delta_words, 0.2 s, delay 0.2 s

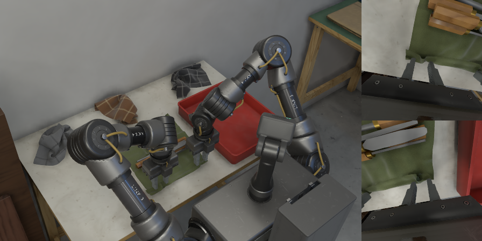R 110 1175 1035, 0 100 0, 80 0 60, 27. L -29 1174 929, 0 100 0, 80 0 60, 33. Base. Camera 1212, 2 69 72, 100 -3 0

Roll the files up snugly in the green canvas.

R left 1 down 21 near 2 open 3 L right 3 down 22 away 1 tipaway 0 close 7 B500500500
